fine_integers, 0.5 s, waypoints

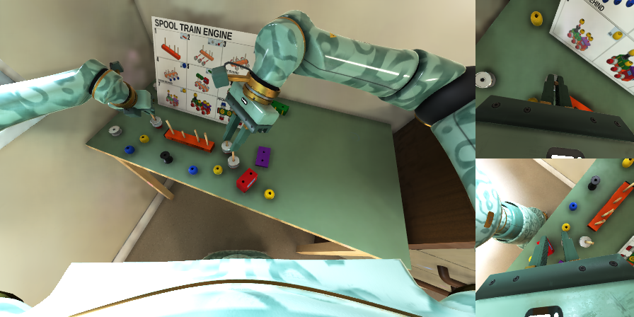R 423 11 178, -25 43 -87, 87 50 0, 27. L 632 312 82, 50 1 -87, 2 -100 0, 6. Base. Camera 191 -1 487, 51 -1 -86, -1 -100 0
42319,1140,17816,-13381,-23079,-3511,2674,63235,31165,8242,-30334,-243,-8036,553,0,0,0

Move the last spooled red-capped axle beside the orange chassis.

44486,-11917,16076,-17070,-20851,-4636,2674,64929,16590,10526,-30674,7883,-8165,0,0,4,-2
